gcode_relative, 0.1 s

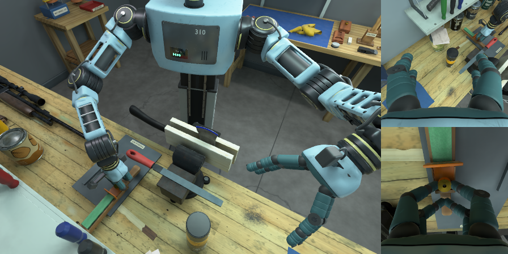R 522 -176 50, 1 0 -100, -39 -92 0, 16, tips 18 -16 129, 19 17 130, -19 5 126, -19 -5 126. L 622 264 388, 36 -65 -67, -87 -49 0, 112, tips 19 66 131, 19 -66 131, -19 -66 131, -19 66 131. Base. Camera 782 142 753, -62 -13 -77, -20 98 0

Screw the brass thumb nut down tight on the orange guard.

T1 G91 G1 X0.6 Y0.8 Z0.0 A0.0 B0.0 C-0.7 S1.9
